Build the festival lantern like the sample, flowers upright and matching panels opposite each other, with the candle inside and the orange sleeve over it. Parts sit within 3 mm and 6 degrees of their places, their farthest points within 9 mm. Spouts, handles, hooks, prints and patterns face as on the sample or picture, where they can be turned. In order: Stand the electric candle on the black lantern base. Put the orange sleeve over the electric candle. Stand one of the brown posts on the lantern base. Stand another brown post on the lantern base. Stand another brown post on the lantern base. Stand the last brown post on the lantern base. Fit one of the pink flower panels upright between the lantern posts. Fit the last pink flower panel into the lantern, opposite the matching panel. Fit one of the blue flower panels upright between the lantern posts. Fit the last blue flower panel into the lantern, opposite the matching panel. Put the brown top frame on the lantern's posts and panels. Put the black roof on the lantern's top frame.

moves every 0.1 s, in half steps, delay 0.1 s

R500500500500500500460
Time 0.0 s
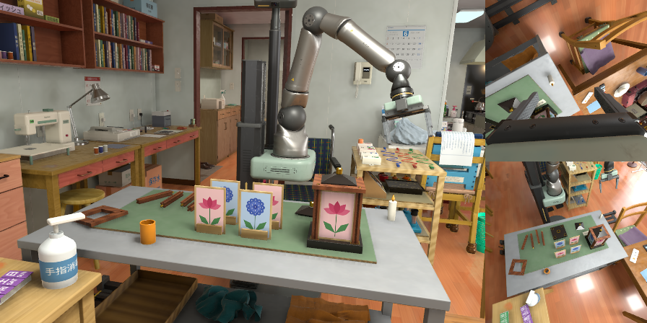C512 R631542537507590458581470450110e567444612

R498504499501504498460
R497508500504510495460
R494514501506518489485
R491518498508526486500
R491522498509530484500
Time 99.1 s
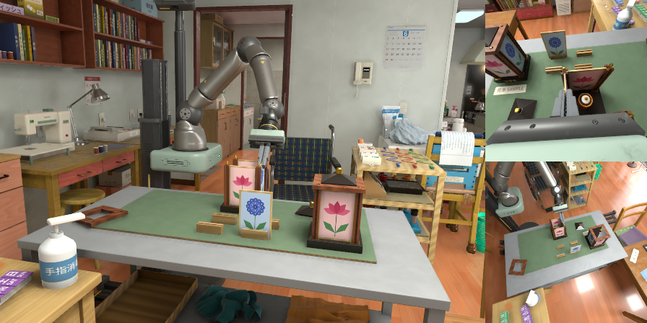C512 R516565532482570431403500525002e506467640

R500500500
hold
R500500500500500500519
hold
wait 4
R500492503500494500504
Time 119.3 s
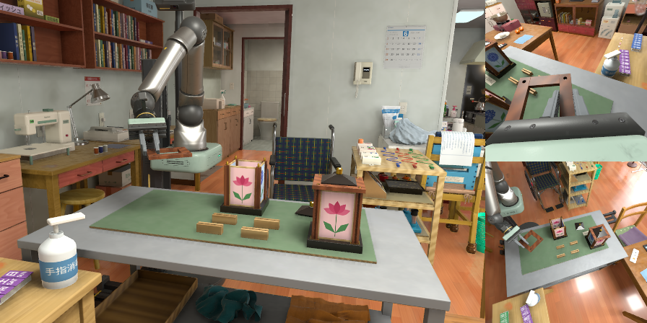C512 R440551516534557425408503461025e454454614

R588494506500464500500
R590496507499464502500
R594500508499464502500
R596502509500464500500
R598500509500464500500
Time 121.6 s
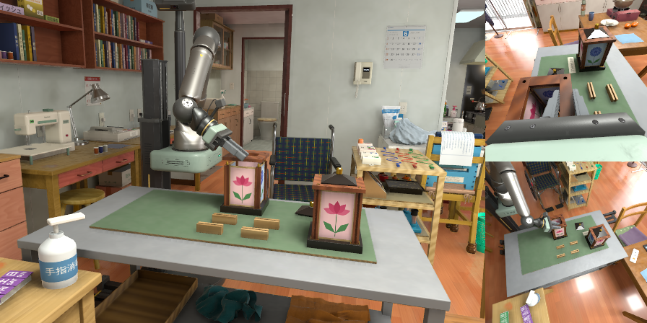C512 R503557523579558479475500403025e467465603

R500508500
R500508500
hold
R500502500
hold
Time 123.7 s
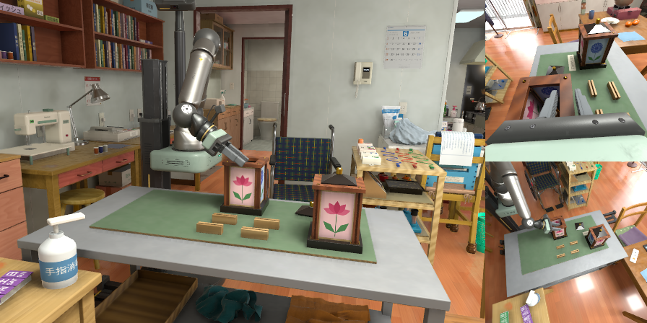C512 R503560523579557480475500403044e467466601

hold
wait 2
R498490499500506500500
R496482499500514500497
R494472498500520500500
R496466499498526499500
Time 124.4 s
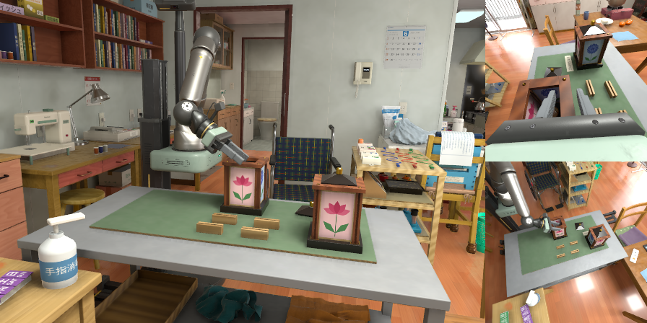C512 R502557522577557472466500406041e467463606

R512468514498530499500
R533476530498532499500
R558488543500530500500
R573498552500530500500
R583500550498530499500e536480562
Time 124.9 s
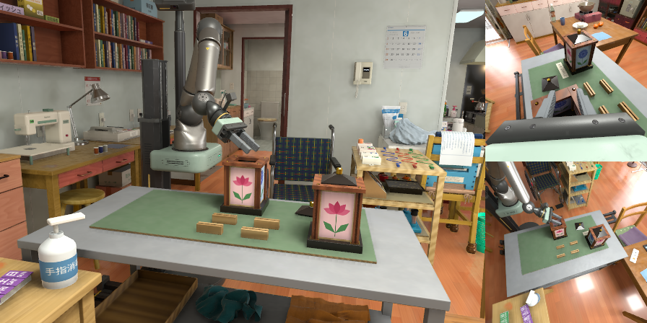C512 R514551531566556450440500420041e469453622

R586500542498528499500
R590500533500528500500
R591504526500528500500
R591518516500530500500
R586534502498530499500
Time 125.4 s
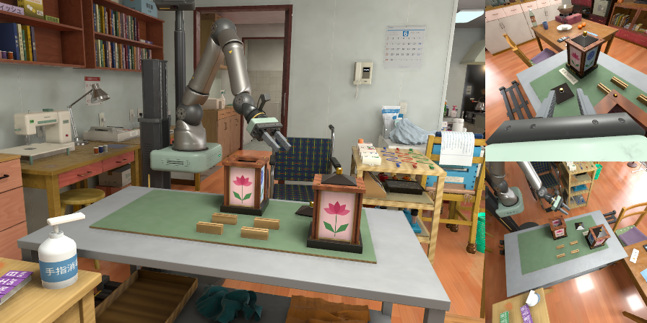C512 R538553540550556434421499439041e486454636

R570556490498530499500
R552574477498530499500
R536584469498526499500e611600518
R520582467498522499500
R509564472498516499500
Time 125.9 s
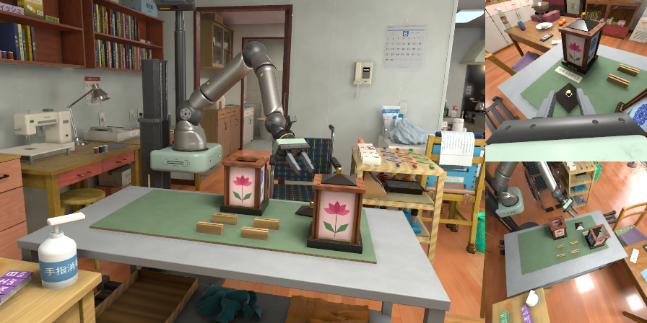C512 R552573534533555423408499461041e516477642

R504542481498510499500
R500522490
hold
hold
hold
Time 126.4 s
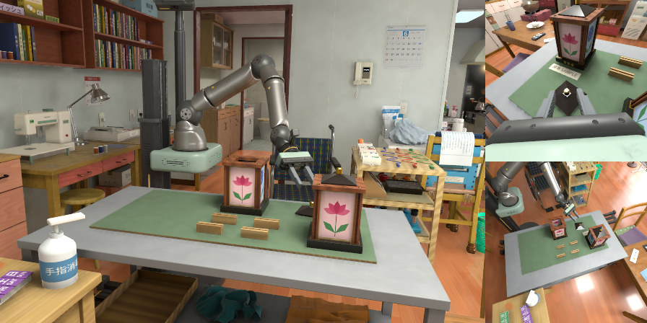C512 R552579532530554421406500465041e521484641

hold
R503506490
R508516476
R512526467
R515532464
R512534471
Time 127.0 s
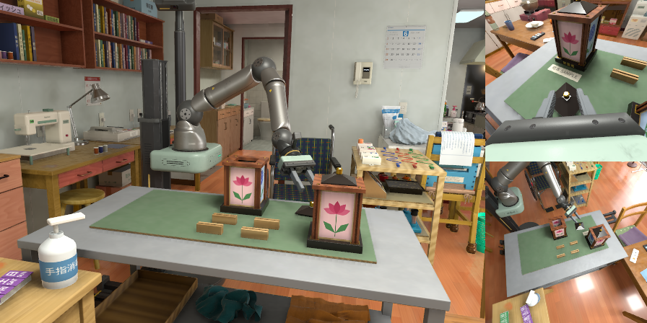C512 R555584525529554421406500465041e522490635

R506534482
R504530491
R503524492
R501514496
hold
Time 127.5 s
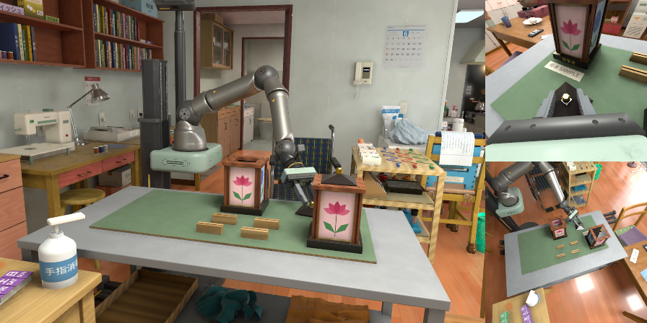C512 R556591522529554421406500465041e524497632

hold
hold
hold
R500500500500502500460
hold
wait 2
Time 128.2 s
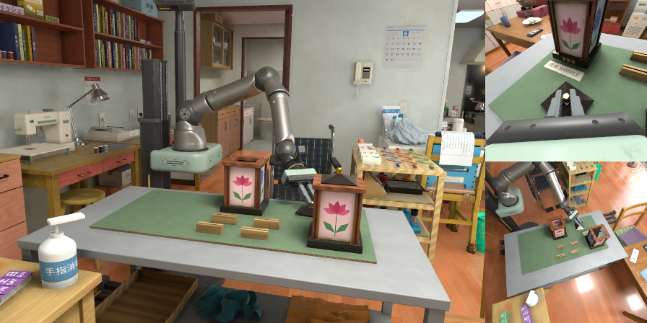C512 R556591522529554421406500465014e525497632

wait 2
R502480501500496500500
R502456501500494500500
R502426501501494498500
R502406501501494498500
R496394499500494500500
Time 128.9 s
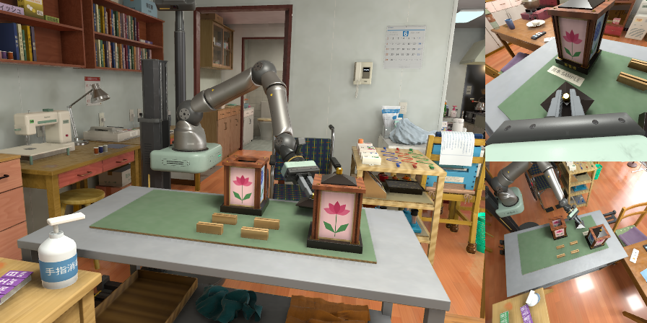C512 R556579522532554423408500462014e517484632

R489394502
R478396506500496500500
R466400509500496500500
R442420511500494500500
R420442517500494500500
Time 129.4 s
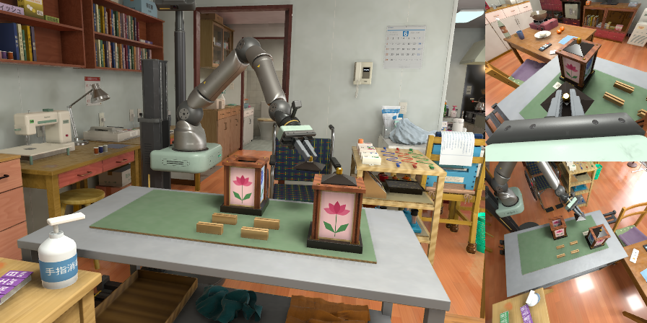C512 R550551524536554424409500458014e499463635

R406468519500494500500
R400490523500494500500
R396500522500496500500e428462499
R393502522500496500500e432468501
R398504523500496500500e434474501
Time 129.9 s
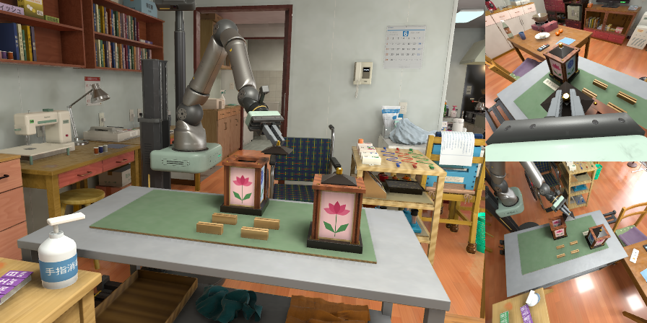C512 R523545529540554426412500453014e477450635

R406508519500496500500e443480500
R438520513500496500500e473494490
R474530505503496500500e502506481
R494524501e508508486
R497508500500500500500
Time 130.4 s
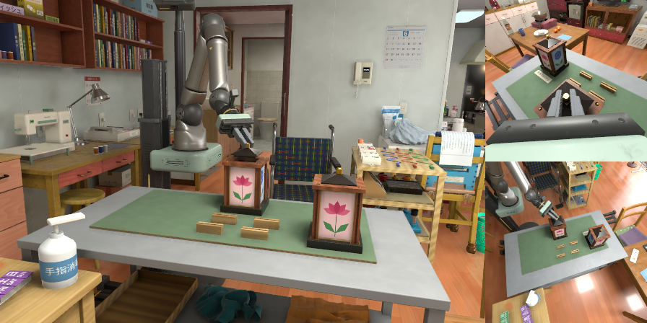C512 R506550533543555428414500449014e471449633

hold
hold
hold
R500504497
R500508497
R501512498
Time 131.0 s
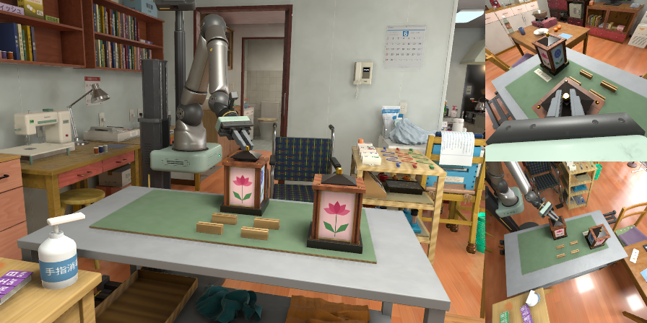C512 R505551533543554428414500449014e471449632

R500512500
R500508500
hold
hold
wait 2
R500510500
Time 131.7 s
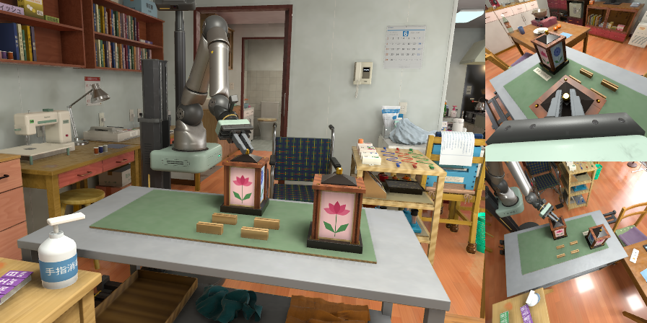C512 R505553533543554428414500449014e472450631

R500520500
R499528502
R499536502
R499534502
R499528502
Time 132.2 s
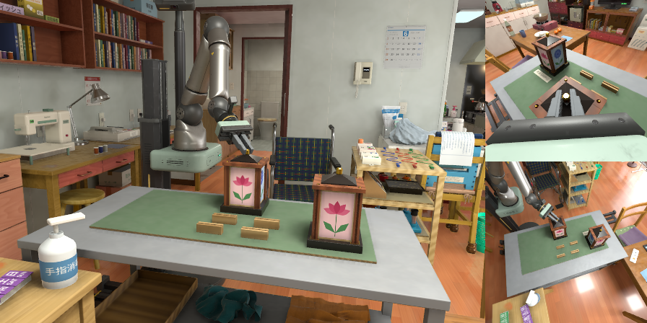C512 R505554533544551426414501449014e474451629

R499516502
R499506502
R499504502
hold
hold
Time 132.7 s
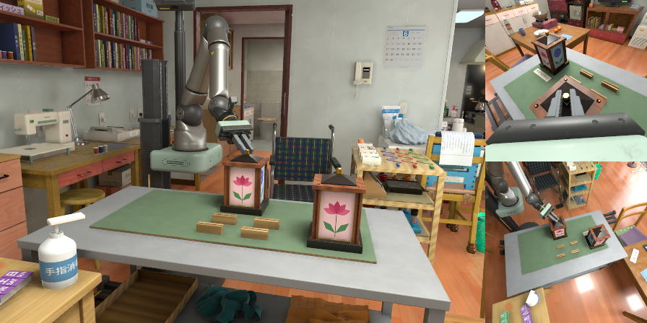C512 R505553533543553427414500449014e473451630

hold
hold
R500500500500500500500
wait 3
R500500500500500500520
hold
hold
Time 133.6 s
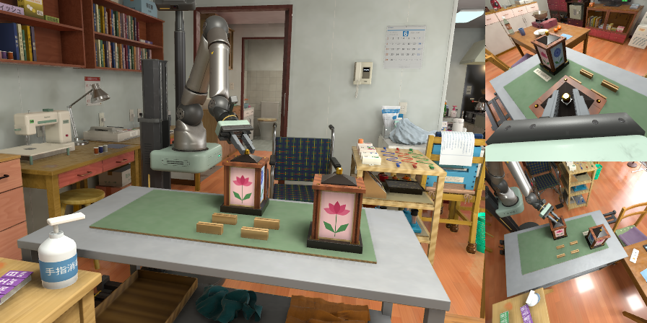C512 R505553533543553427414501449034e473450630

hold
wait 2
R494490508502500501540
R488474519503500502540
R482448531502500501537
R480430537
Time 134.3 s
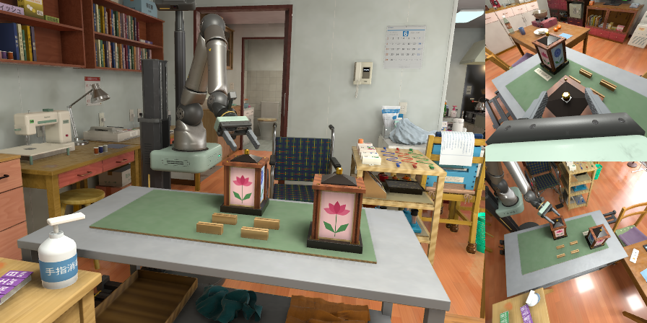C512 R503547536543554428414500449080e466446636

R477420538
R480422533
R486438525
R491460516
R495482506
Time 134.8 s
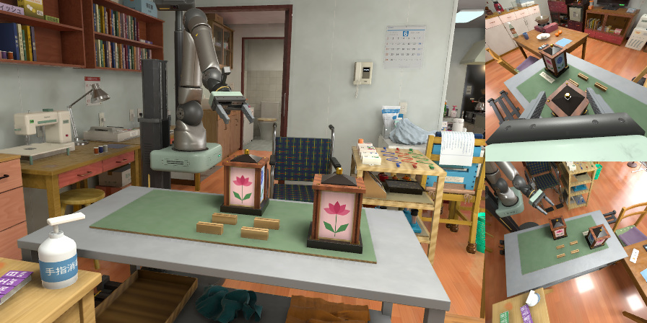C512 R498529544543554428414500449080e449440653

hold
R501500498
hold
hold
hold
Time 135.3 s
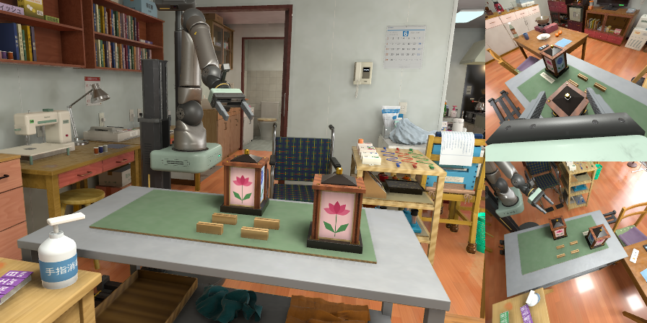C512 R498528545543554428414500449080e448440653

hold
hold
hold
hold
hold
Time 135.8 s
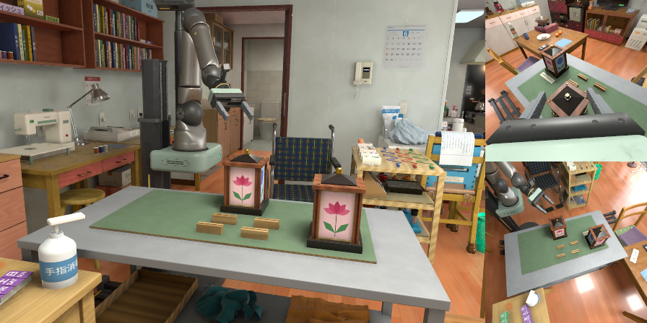C512 R498528545543554428414500449080e448440653

done
